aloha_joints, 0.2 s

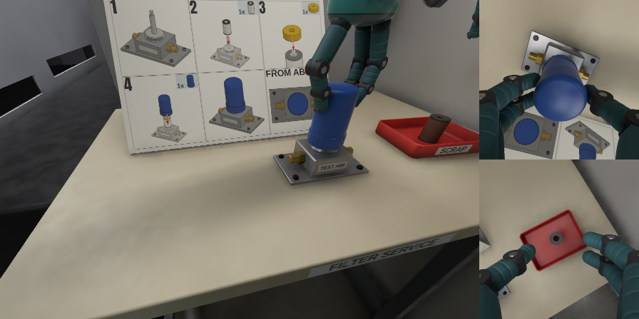R joints 67 78 -41 98 -107 87 -40, 552 -394 202, 38 -11 -92, -28 -96 0, 52, tips 0 -35 145, 12 34 147, -12 34 146. L joints 101 4 -67 51 82 -93 8, 487 -140 121, 0 0 -100, -52 85 0, 43, tips 0 33 145, 12 -28 146, -12 -28 146. Torso joints 472. Base. Head 0 35. Camera 195 0 219, 82 0 -58, 0 -100 0
[1.759, 0.077, -1.161, 0.895, 1.438, -1.617, 0.131, 0.34, 0.000, 0.033, 0.145, 0.012, -0.028, 0.146, -0.012, -0.028, 0.146, 1.172, 1.354, -0.707, 1.711, -1.874, 1.521, -0.695, 0.41, 0.000, -0.035, 0.145, 0.012, 0.034, 0.147, -0.012, 0.034, 0.146, 0.472, 0.000, 0.000, 0.000, -0.001, 0.618]

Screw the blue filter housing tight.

[1.762, 0.091, -1.187, 0.907, 1.458, -1.599, -0.345, 0.23, 0.000, 0.008, 0.137, 0.012, -0.010, 0.141, -0.012, -0.009, 0.141, 1.171, 1.349, -0.711, 1.707, -1.877, 1.520, -0.696, 0.41, 0.000, -0.035, 0.145, 0.012, 0.034, 0.147, -0.012, 0.034, 0.146, 0.473, 0.000, 0.000, 0.000, -0.001, 0.617]
